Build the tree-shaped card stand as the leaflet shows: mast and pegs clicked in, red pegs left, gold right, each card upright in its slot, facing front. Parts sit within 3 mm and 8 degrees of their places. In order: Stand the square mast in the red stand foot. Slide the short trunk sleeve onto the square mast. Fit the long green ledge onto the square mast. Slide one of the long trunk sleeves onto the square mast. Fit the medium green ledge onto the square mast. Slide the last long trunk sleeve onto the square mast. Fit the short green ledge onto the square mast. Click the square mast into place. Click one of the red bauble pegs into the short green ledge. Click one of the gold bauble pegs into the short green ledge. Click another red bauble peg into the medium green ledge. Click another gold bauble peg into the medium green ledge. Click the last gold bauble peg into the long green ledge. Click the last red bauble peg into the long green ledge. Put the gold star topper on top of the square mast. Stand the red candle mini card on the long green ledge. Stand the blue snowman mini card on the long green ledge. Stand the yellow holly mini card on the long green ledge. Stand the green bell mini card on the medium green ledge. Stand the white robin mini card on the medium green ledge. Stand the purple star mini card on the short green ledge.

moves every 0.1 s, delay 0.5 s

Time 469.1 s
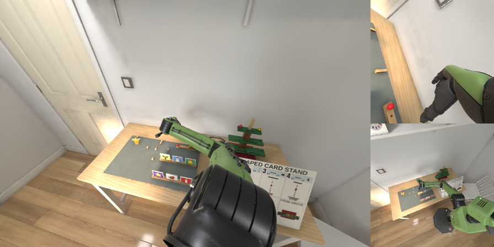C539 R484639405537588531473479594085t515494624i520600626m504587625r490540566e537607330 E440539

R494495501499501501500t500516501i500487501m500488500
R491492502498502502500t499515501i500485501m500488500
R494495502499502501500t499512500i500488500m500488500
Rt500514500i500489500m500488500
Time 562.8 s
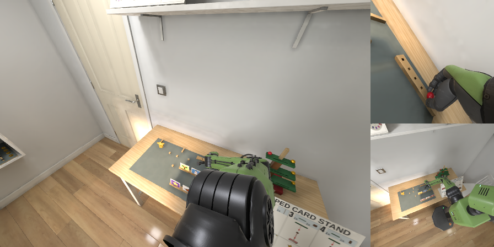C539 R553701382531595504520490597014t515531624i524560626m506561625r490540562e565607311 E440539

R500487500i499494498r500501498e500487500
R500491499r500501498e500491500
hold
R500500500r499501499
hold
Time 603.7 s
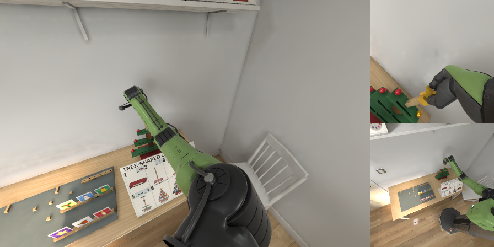C539 R430613411520597514448498586005t514537624i524557625m506556625r490543556e481592334 E440539

R499504500
R499505499
R500506499500500500500
R500508500
R500509500
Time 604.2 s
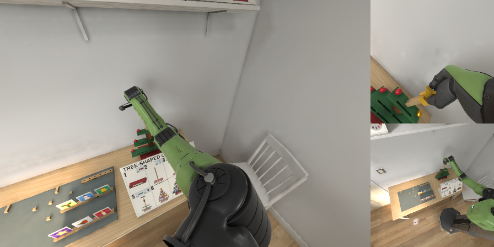C539 R430614411520597514449499586005t514537624i524557625m506556625r490543556e481592334 E440539

R500506499
hold
R500500500
hold
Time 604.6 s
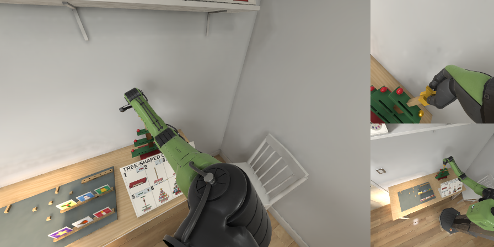C539 R430616411520597514449499586005t514537624i524557625m506556625r490543556e481593334 E440539

hold
hold
Rt504527488i497488495m499485492
R500501500t504529486i497487494m499484491
R501504500499500500500t504530486i497486494
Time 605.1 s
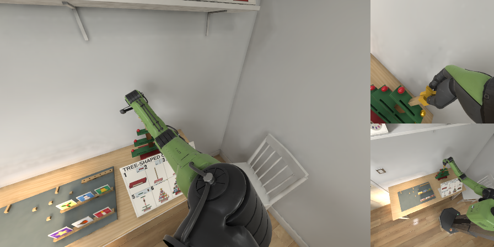C539 R430618411520597514449499586005t514537624i524557625m506556625r490543556e482594333 E440539

R501507500499500499500
R501511499498500499500
R500515499497501499500
R501518499497501498500
R501520499497500498500t503530486m496486493
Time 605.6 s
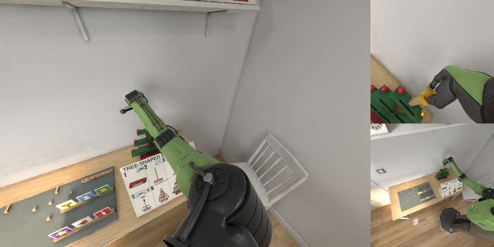C539 R430618411520597514449499586004t515537624i523557625m506555625r490543556e482593333 E440539

R501521499
R501520499
R501516500
R501510500499500499500
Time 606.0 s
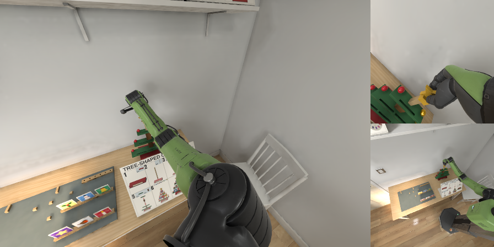C539 R430619412520597512449499586004t516537624i523557625m509555625r490543556e481593334 E440539

R500506500500500499500
R500502500500500500500
R500502500500500500500
R500502500
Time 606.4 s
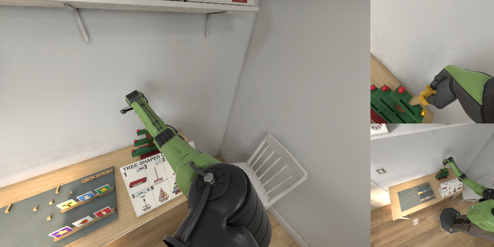C539 R430619412520597512449499586004t515537624i522557624m507555625r490543556e480593335 E440539

hold
hold
hold
Rt502517494i499492497m499491496
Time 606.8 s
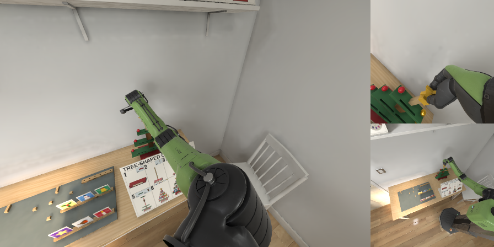C539 R430618411520597513449499586004t515537624i522557625m507556625r490543556e482593333 E440539

Rt500502500i500499500m500499500
Rt500499500i500501500m500501500
Rt500498500i500503500m500503500
Rt500497499i500504499m500504499
Rt500493499i500508500m500508499r500499502
Rt500489500i501514501m500511500r500499505
Ri501515501r500497507
Rt500495501i501506501r500498506
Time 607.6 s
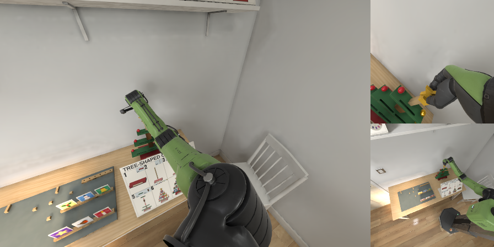C539 R430618411520597513449499586008t515535625i522558625m507557626r490543556e482593333 E440539

Rt500499500i501498500r500499505
Rm499500500
Rr500500502
hold
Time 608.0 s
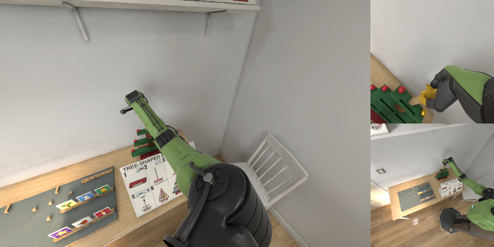C539 R430619411520597513449499586026t515527624i523569625m507567625r490542559e482594333 E440539

hold
R498491499500499500500
R495480498
R492470496500498501500
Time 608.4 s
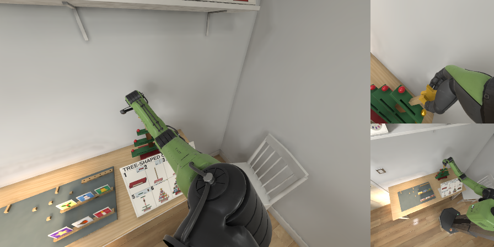C539 R430619411520597513449499586030t515525624i524570625m506569625r490540565e482594333 E440539

R488467492500497502500
R481477486502492500500
R474492479504487498500
R472509475505485497500
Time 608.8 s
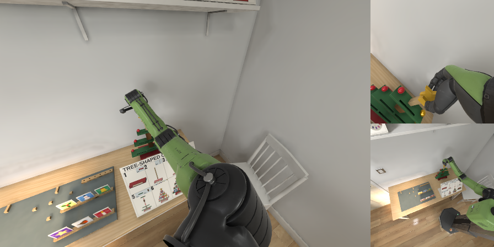C539 R429615410520597513448499586030t515525624i524570625m506569625r490540566e481592334 E440539

R473521473505484497500
R475528471505484497500
R476530469506484497500
R477531466506483498500
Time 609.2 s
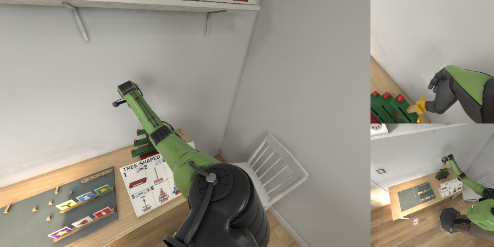C539 R421606405518597518439497579030t515525624i524570625m506569625r490540566e476590332 E440539

R478531464506483498500
R480530462505484498500
R482530461505484499500
R484529459505484500500
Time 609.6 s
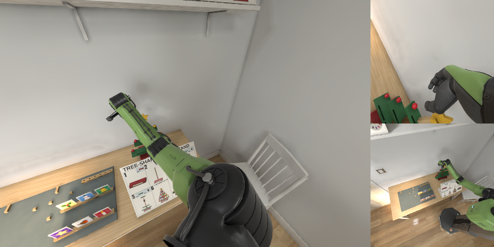C539 R411616393517594530421494562030t515525624i524570625m506569625r490540566e475602324 E440539

R487528457505485500500
R489525455505485501500
R491523454505485502500
R494519456505487502500
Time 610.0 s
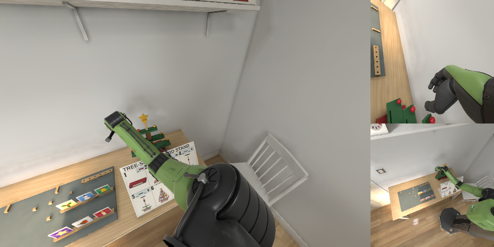C539 R402629378510590542409492540030t515525624i524570625m506569625r490540566e477614313 E440539

R496515461505489502500
R498508477503493501500
R499503492
hold
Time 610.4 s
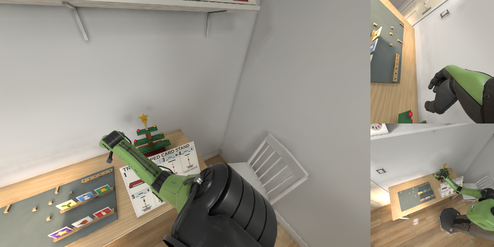C539 R397640359499587550402488517030t515525624i524570625m506569625r490540566e481625300 E440539

R499501500
hold
hold
R500498499
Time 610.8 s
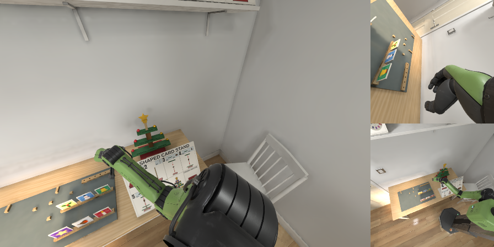C539 R396644349491584554401486506030t515525624i524570625m506569625r490540566e484630292 E440539

R500491500e500491500
R500483500e500482500
R500476500e500478500
R500475499e499479501
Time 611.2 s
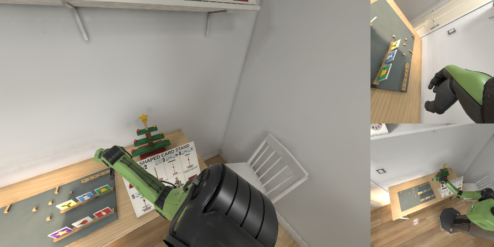C539 R396644349491584553401486506030t515525624i524570625m506569625r490540566e484630291 E440539

R500476500e499479501
R500482500e501480500
R500489500e502483499
R500496500
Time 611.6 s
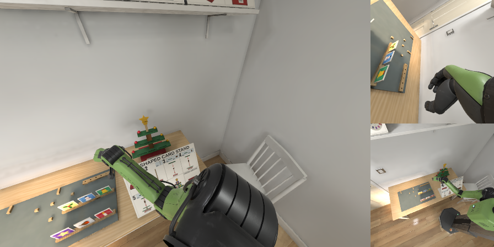C539 R396643349491584553401486506030t515525624i524570625m506569625r490540566e484630291 E440539

hold
hold
hold
hold
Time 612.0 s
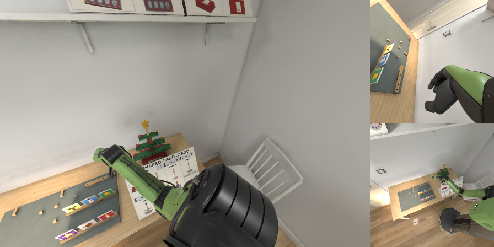C539 R396644349491584553401486506030t515525624i524570625m506569625r490540566e484630291 E440539

B500500504
B500500518
B500500536
R498500499 B500500550
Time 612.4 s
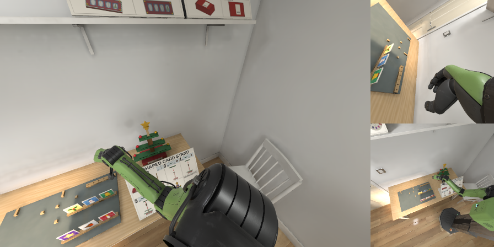C539 R396644349491584553401486506030t515525624i524570625m506569625r490540566e484630291 E440539

R498500498500500500500 B500500555
B500500549
B500500533
B500500514
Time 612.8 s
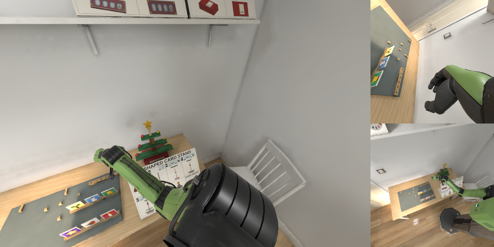C539 R395644349491584553401486506030t515525624i524570625m506569625r490540566e483630291 E440539

R502500502
hold
R500500500
hold
